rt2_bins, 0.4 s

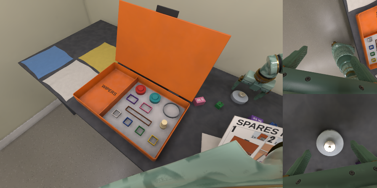R 349 -662 61, 5 -7 -100, -81 -58 0, 100. L 438 364 401, 0 0 -100, 0 -100 0, 110. Base. Head -17 54. Camera 118 -22 619, 56 -17 -81, -29 -96 0

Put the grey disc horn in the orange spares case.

0 129 127 112 128 128 128 22 128 128 128 128 128 128 0 128 128 128 128 128
